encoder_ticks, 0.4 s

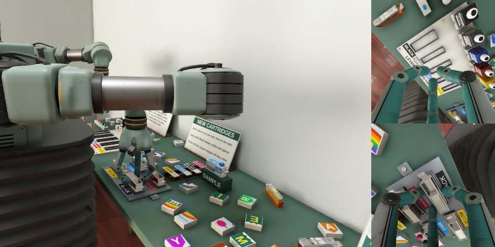R joints 92 30 -101 135 -126 98 135, 334 -100 37, 0 0 -100, -50 87 -1, 36, tips 0 -26 146, 24 14 147, -22 12 146. L joints 101 73 -93 118 -123 118 5, 396 383 129, 0 0 -100, 100 -2 0, 17, tips 0 16 147, 14 -8 147, -14 -9 146. Torso joints 265. Base. Camera 42 -746 390, 56 79 -26, 82 -56 5
3100,2388,898,3580,617,3165,3588,36,0,-26,146,24,14,147,-22,12,146,3201,2875,996,3385,649,3387,2100,17,0,16,147,14,-8,147,-14,-9,146,265,0,0,2048

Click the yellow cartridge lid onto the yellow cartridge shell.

3108,2388,905,3581,627,3169,3586,43,0,-30,146,26,15,146,-26,15,146,3201,2875,996,3385,649,3387,2100,17,0,16,147,14,-9,146,-14,-9,146,265,0,0,2048
